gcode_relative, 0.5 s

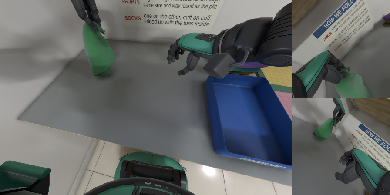R 465 -40 167, 24 21 -95, 70 63 32, 36, tips 15 21 125, 21 72 126, 4 72 125, -13 73 121, -28 75 109. L 588 268 238, 20 -6 -98, -94 27 -21, 5, tips 15 -30 125, 21 -50 126, 3 -49 126, -13 -47 122, -27 -49 109. Base. Head 9 43. Camera 187 13 392, 53 11 -84, 15 -99 -4

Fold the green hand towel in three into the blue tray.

T1 G91 G1 X-0.9 Y-0.2 Z51.1 A0.0 B-0.2 C0.0 S35.4
T2 G91 G1 X-1.6 Y0.1 Z51.9 A0.1 B-0.4 C0.0 S0.0
